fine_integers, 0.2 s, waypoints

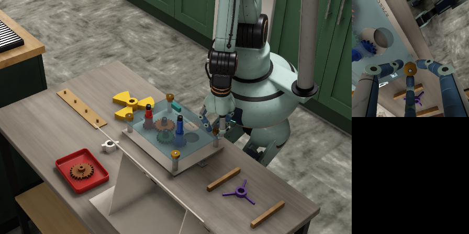R 255 171 68, -1 -1 -100, -50 87 0, 33, tips 0 -25 147, 21 12 147, -21 12 147. Base. Camera 1171 1030 1115, -51 -59 -63, -77 64 2
25480,17123,6786,8106,-30260,77,3266,0,-2457,14663,2081,1201,14656,-2126,1198,14652,0,0,0

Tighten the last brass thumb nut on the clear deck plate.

25474,17124,6840,21118,-23105,-1,3089,0,-2155,14666,1899,1107,14661,-1884,1057,14656,45,59,-4
